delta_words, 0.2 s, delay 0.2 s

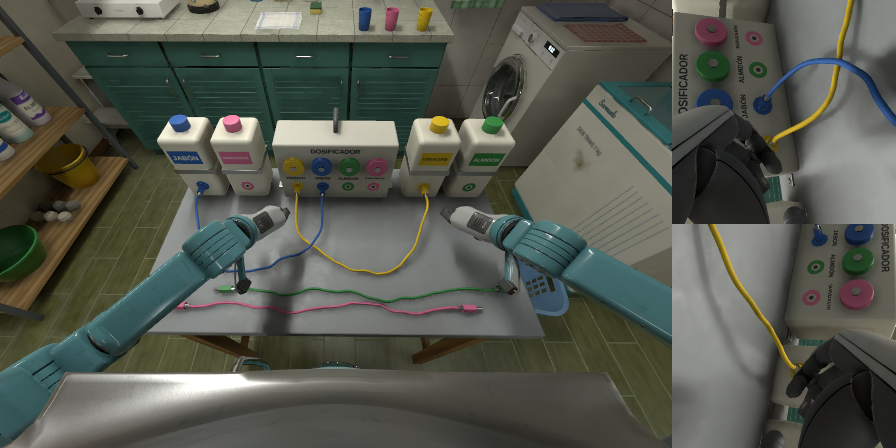R 309 502 340, 39 76 51, -79 0 61, 21, tips 17 22 107, 17 72 107, 6 43 74. L -174 502 342, -40 76 51, -78 1 -62, 21, tips 17 -22 107, 17 -72 108, 7 -44 74. Base. Head 0 56. Camera 579, 0 83 56, 100 0 0

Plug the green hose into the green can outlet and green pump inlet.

R right 54 down 10 near 79 tipaway 2 cw 29 tipright 2t500500500i500501500m500500500 L left 53 down 11 near 82 tipaway 1 ccw 30 tipleft 2t500500500i500500500m500500500 B500500500
